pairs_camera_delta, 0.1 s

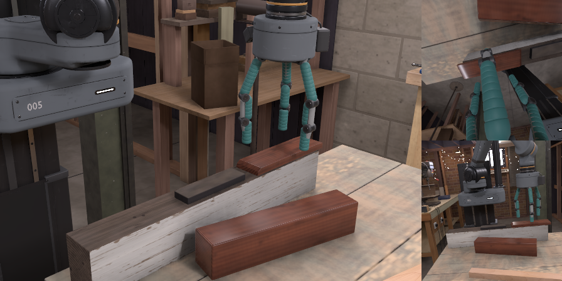R 115 -9 867, -1 93 37, -28 35 -89, 95. Camera 418, 1 -93 -36

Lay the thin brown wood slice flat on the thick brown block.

position x=-1 y=+13 z=+4 rotation rx=-0.2 ry=+0.2 rz=-0.4
